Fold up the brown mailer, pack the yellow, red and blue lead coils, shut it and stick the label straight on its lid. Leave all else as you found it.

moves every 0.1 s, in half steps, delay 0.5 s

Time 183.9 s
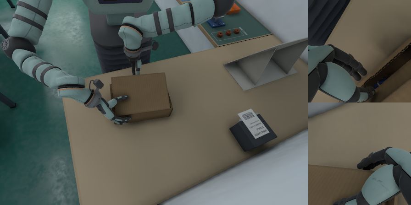C560 R485641322576545546520552417070t520499605i518579606m504583605e386617366 L493640359515577438518436425023t513479604i518444606m504443605e554566382

R500506506476498504500t493498500 L496462522502500501500t500497500
R501506504475498502500t491499500 L498466514t501494499
R501506504475498500500t490498500 L498478508t501493499
R501504504478498498500t490499499
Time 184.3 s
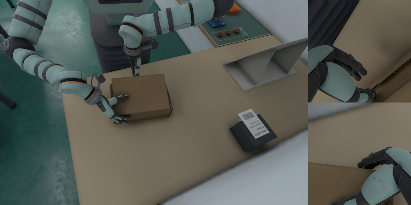C560 R484642323575552540519541411073t520497605i518582606m504583605e385618368 L492638363514578439519438424028t512484605i518444606m504443605e554564382

R499504504486500498500t490500499
Rt491500499
Rt491498498
Rt489498498
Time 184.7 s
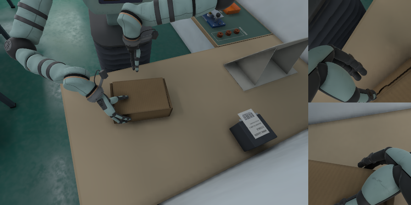C560 R485644323574560531519526405074t517496605i518583606m504582605e384621370 L492632366514579440519438424024t512480605i518444606m504443605e554559383

Rt490501498
Rt490502498
R499498502t494505499i500498500m500497500 L508496502t500502500i500498500m500498500
R499476496494498500500t497509501i500496500m500495500 L545488510492498498500
